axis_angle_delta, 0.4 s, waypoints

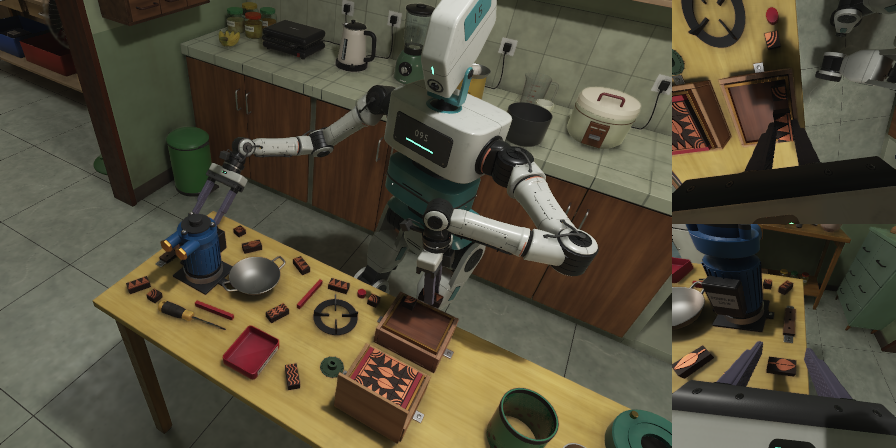R 616 -441 67, 74 22 -64, 28 -96 0, 78. L 352 279 137, -4 15 -99, -95 -31 0, 29. Base. Camera 1133 677 1056, -54 -54 -65, -74 66 7

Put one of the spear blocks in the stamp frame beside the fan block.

right position: 0.2 0.0 -0.2; rotation: 0.11 0.99 0.04 0.2
left position: 0.2 0.0 -0.1; rotation: -0.06 0.99 0.15 0.3; gripper: 1.9
base: 0.0 0.0 0.0
